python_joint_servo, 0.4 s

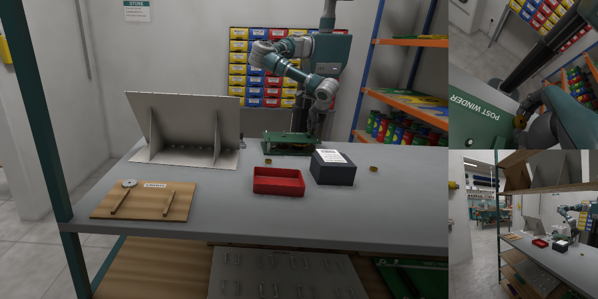R joints 86 42 -108 93 -61 88 58, 426 -147 82, 1 1 -100, -98 21 -1, 19, tips 15 29 124, 23 64 125, 6 62 124, -10 43 56, -22 42 51. Torso joints 762. Base. Camera 1528 -601 455, -92 5 -39, 5 100 2
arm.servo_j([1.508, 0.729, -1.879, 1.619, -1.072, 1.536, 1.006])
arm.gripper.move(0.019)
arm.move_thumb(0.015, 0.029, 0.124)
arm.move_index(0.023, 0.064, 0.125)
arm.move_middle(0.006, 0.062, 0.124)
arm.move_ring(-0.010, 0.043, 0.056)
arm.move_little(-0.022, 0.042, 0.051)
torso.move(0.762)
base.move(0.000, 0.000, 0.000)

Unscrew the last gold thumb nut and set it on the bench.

arm.servo_j([1.568, 0.560, -1.968, 1.723, -1.370, 1.757, 0.437])
arm.gripper.move(0.004)
arm.move_thumb(0.016, 0.045, 0.119)
arm.move_index(0.022, 0.056, 0.123)
arm.move_middle(0.006, 0.058, 0.122)
arm.move_ring(-0.011, 0.043, 0.056)
arm.move_little(-0.021, 0.041, 0.052)
torso.move(0.761)
